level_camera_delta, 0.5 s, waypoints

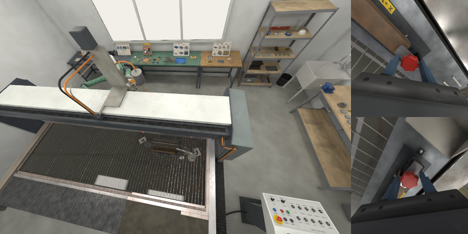R -1816 1832 1558, 0 100 0, -63 0 77, 52. L -1515 1833 1514, 1 100 0, 91 -1 42, 53. Base. Camera 1934, -8 86 50, 100 9 0

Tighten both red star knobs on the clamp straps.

R500500500500376500500 L500500500499376501500 B500500500
